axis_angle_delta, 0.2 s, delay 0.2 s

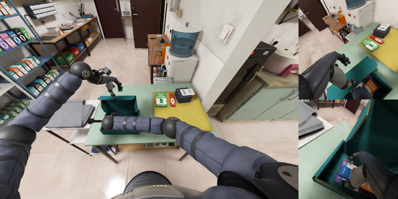R 507 187 845, 1 14 -99, 100 -9 -1, 64, tips 15 7 125, 24 86 126, 6 86 125, -10 41 60, -21 39 55. L 579 122 1070, -19 -23 -96, -93 35 10, 52, tips 15 -14 124, 24 -80 125, 6 -81 126, -10 -40 66, -21 -39 59. Base. Head -8 48. Camera 128 -10 1487, 66 -9 -74, -13 -99 0

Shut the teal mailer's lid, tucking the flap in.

right position: -2.9 -3.8 5.9; rotation: 0.87 -0.02 -0.49 2.8; gripper: 6.7; thumb: 0.0 -0.1 0.0; index: 0.0 0.1 0.0; middle: 0.0 0.1 0.0; ring: 0.0 -0.1 0.4; little: 0.1 0.0 0.4
left position: 0.0 0.0 0.0; gripper: 5.2; thumb: 0.0 0.0 0.0; index: 0.0 0.1 0.0; ring: 0.0 0.0 0.0; little: 0.0 0.0 0.0
base: 0.0 0.0 0.0
head: 0.1 0.0
